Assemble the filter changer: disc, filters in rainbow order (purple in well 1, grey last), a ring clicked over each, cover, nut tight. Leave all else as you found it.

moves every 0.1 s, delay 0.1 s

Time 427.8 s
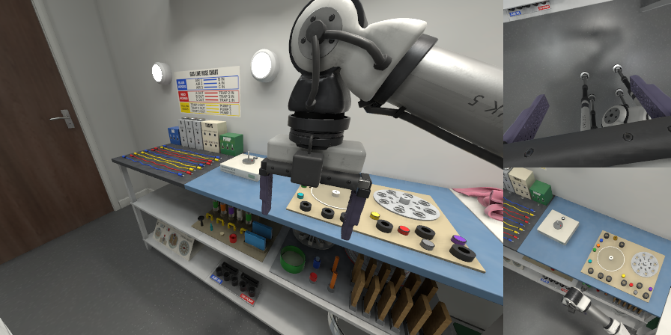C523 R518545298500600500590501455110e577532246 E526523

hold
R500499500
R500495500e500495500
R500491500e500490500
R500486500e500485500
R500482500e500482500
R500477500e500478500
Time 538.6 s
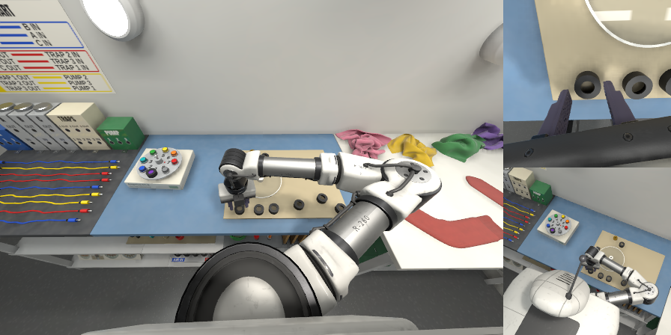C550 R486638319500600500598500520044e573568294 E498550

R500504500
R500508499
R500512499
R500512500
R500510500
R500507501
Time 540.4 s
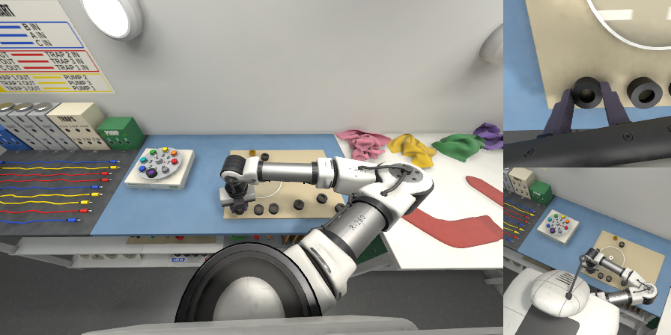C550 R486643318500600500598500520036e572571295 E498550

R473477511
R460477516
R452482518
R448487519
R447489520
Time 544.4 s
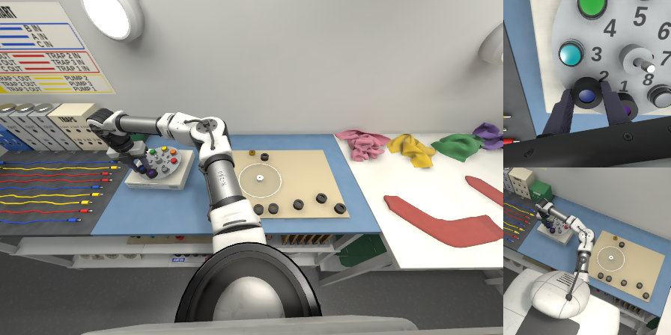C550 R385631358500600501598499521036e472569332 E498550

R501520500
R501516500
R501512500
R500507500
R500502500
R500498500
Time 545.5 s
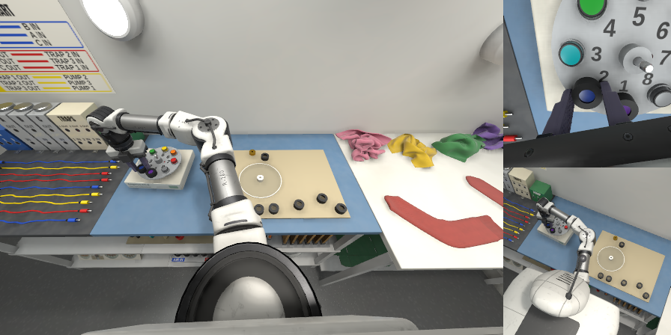C550 R386630357499600499598501521036e473569332 E498550

R500500501
R500502500501500499510
R500502500501500499508
hold
hold
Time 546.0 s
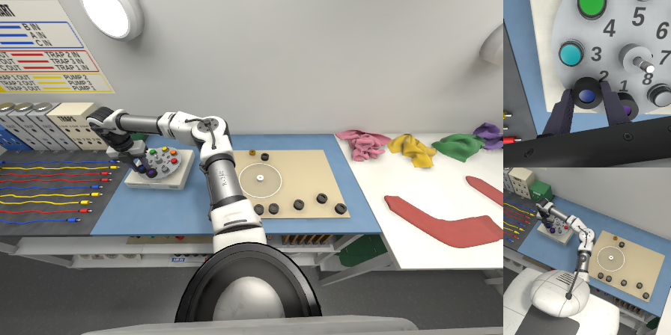C550 R386631357500600500598500520036e473569332 E498550

hold
R500500500
R500499500
R500492500
R503484499
R516476495
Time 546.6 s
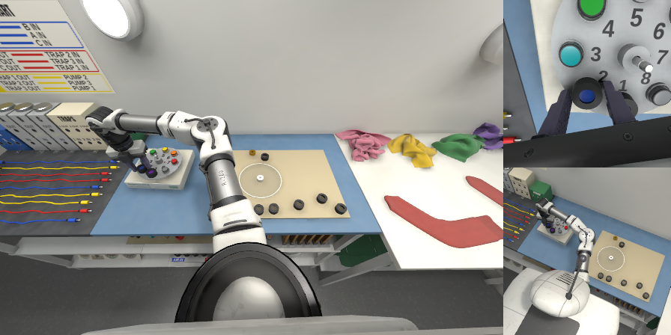C550 R386630357500600500598500520044e473568331 E498550

R532475490
R546485486
R553496483499501500500e556499507
R556505481e559504504
R556506481e560501499
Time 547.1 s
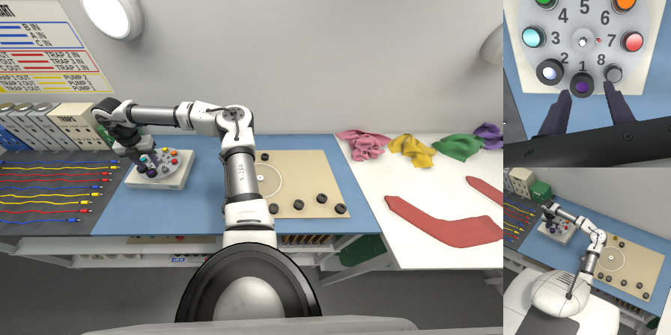C550 R402621352500600501598500520044e491563334 E498550

R557507481e559499495
R557507481500501500500e557502492
R557507481e558501488
R557507481499501499500e555502485
R557507481499501499500e554503481
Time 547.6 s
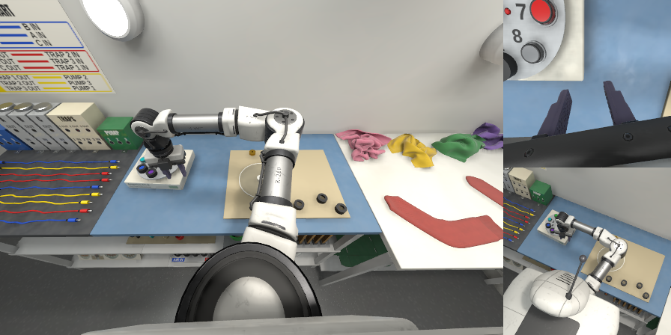C550 R430624342499600501598501519044e521563331 E498550

R556507481e554503477
R556507481
R556506481499501500500
R556507481
R557507482
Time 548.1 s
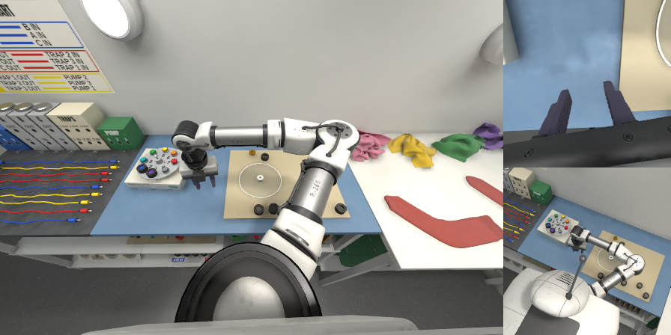C550 R459627333500600501598500518044e548564319 E498550

R556507482
R556506481
R555507481499501500500
R554508482
R548511484
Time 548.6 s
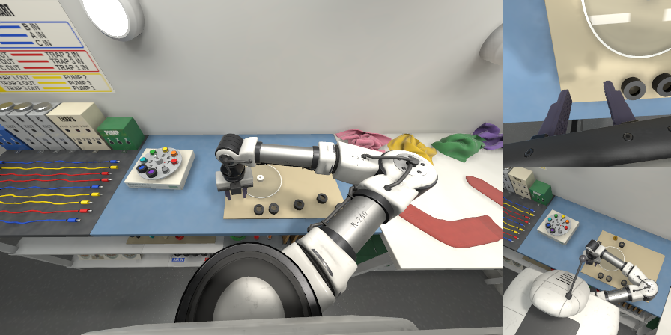C550 R487631323499600500599501517044e573566294 E498550

R540514487500501499500
R525514492
R513512496
R504508499e501507497
hold
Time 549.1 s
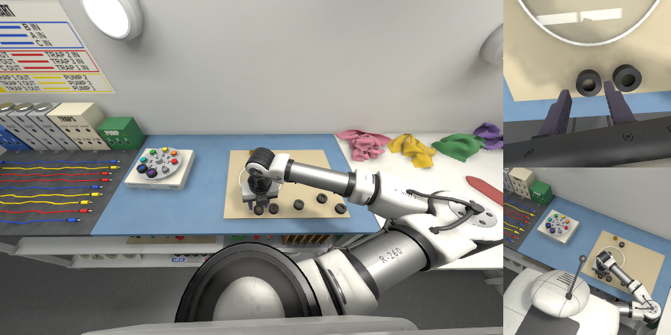C550 R504637318500600500599500515044e583568274 E498550

R500500500
hold
hold
R500504500
R500508501
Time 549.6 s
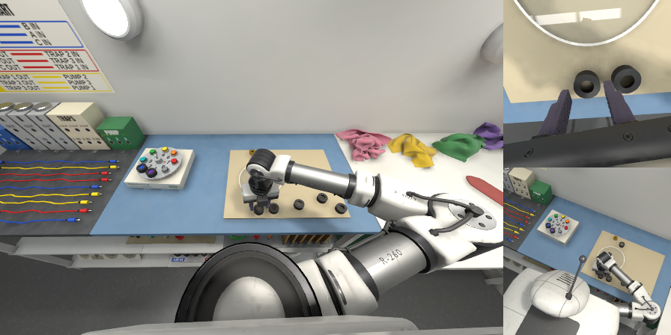C550 R504637318500600500599500515044e583569273 E498550

R500512501
R500512500
R499510499
R500506500
R500503500
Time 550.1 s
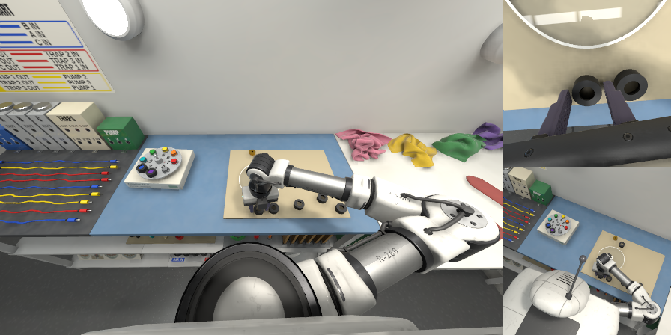C550 R504642318500600500599500515044e583571274 E498550

hold
hold
R500500500500500500479
hold
hold
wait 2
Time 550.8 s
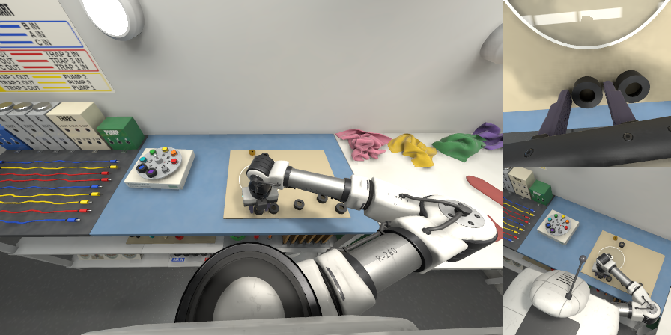C550 R504643318500600500599500515040e583572274 E498550

hold
R500499500
R500492500
R498484501
R488475505
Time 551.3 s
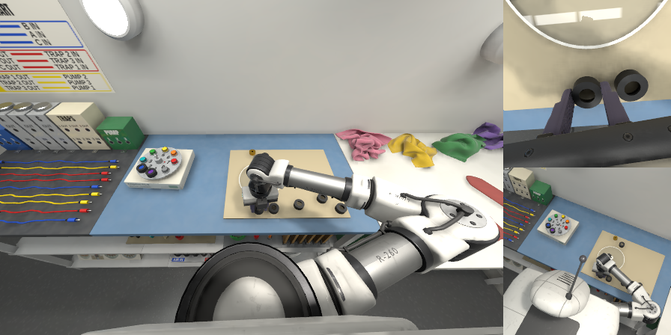C550 R504641318500600500599500515036e583571274 E498550

R475470511
R462474516
R454482519
R449488521
R448489522
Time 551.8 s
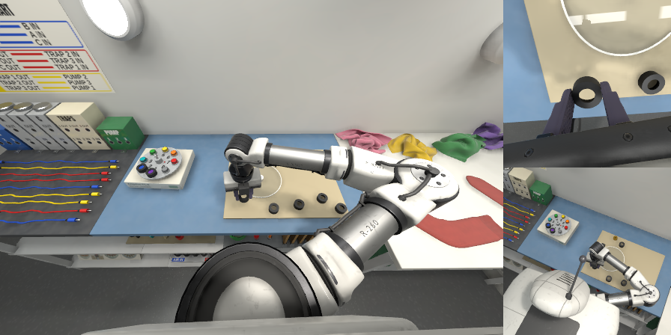C550 R488629325500600500599500515036e575565290 E498550

R448490522
R448490522
R448490522
R448489522
R448489521
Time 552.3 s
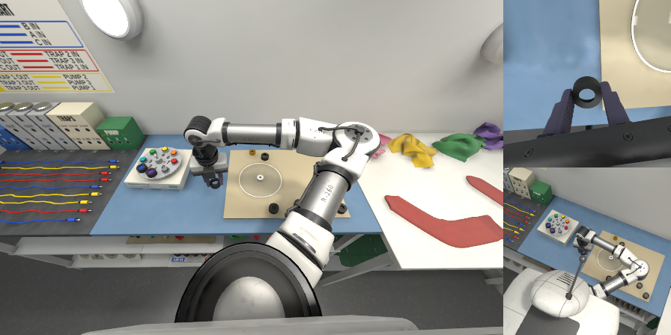C550 R462624336500600499599500515036e552562315 E498550

R448490522501500500500
R449490522
R449490522
R449490521
R448490521
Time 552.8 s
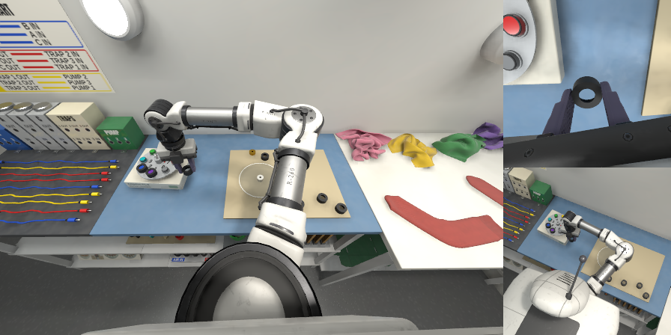C550 R435619347501600499599500515036e527559329 E498550

R448490522
R448490522
R449489522
R448489522
R448490523
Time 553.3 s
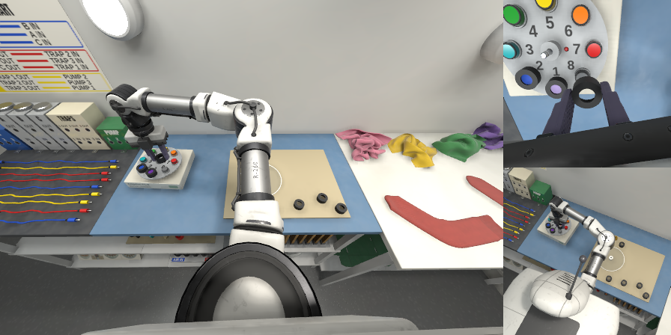C550 R409613357500600499599500515036e499558334 E498550

R449493522
R451503522
R455514520
R467526515
R481533509
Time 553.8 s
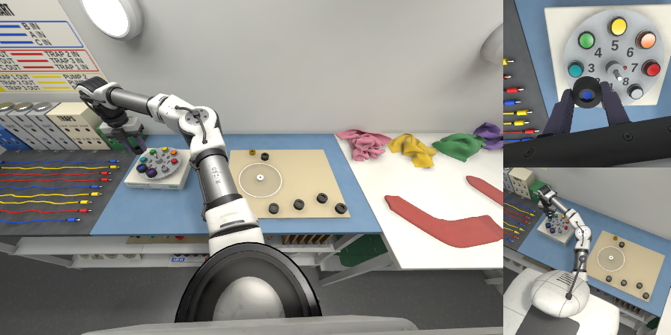C550 R384614367500600499599500515036e468561329 E498550

R493529505
R499519502
R500508501
hold
R500501500
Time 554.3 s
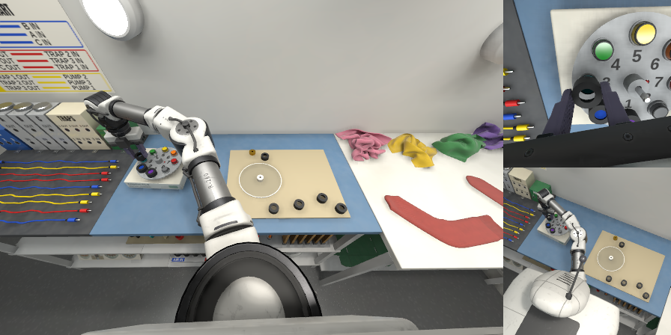C550 R381625369500600500599500515036e462567327 E498550

hold
hold
R501503500
R502507500
R502509501
